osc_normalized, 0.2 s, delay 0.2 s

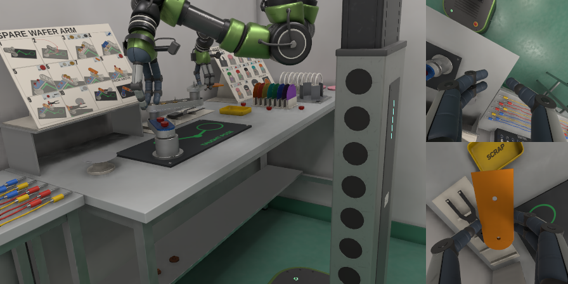R 588 -202 138, 0 -1 -100, -90 44 -1, 51, tips 0 -34 145, 12 34 147, -12 34 147. L 262 461 229, 0 -1 -100, -37 93 -1, 31, tips 0 25 145, 12 -24 146, -12 -24 146. Base. Camera -381 1113 403, 55 -78 -30, -82 -56 -6

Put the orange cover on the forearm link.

[-0.038, 0.319, 0.104, -0.002, -0.001, -0.017, 0.42, 0.000, 0.000, 0.000, 0.000, 0.000, 0.000, 0.000, 0.000, 0.000, 0.000, 0.000, 0.000, 0.000, 0.000, 0.000, 0.51, 0.000, 0.000, 0.000, 0.000, 0.000, 0.000, 0.000, 0.000, 0.000, 0.000, 0.000, 0.000]
